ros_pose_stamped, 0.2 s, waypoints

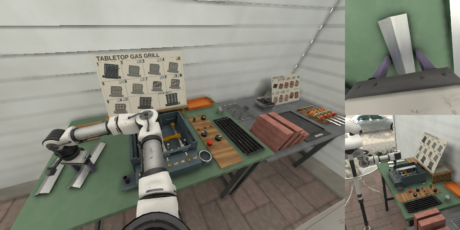R 673 302 867, 0 0 -100, 34 94 0, 70. Base. Head -19 38. Camera 252 -28 1442, 75 -25 -62, -32 -95 0
pose: {position: {x: 0.6733, y: 0.3021, z: 0.8673}, orientation: {x: 0.172, y: 0.985, z: 0.001, w: 0.001}}
gripper: {position: 0.0695}
base: {forward: 0.0000, left: 0.0000, turn_left: 0.000}
head: {pan: -0.325, tilt: 0.664}

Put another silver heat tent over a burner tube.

pose: {position: {x: 0.6732, y: 0.3019, z: 0.8642}, orientation: {x: 0.172, y: 0.985, z: 0.002, w: 0.002}}
base: {forward: 0.0001, left: 0.0001, turn_left: 0.000}
